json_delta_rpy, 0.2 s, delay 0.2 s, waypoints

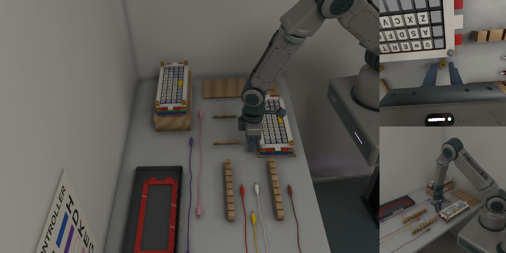R 485 34 33, 0 -1 -100, 15 99 -1, 26. Base. Camera 739 930 980, -4 -73 -68, -99 12 -7

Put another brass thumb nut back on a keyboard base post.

{"arm": {"position": {"x": -2.5, "y": 0.3, "z": -16.7}, "rotation": {"roll": 0.0, "pitch": 0.0, "yaw": -0.1}}}
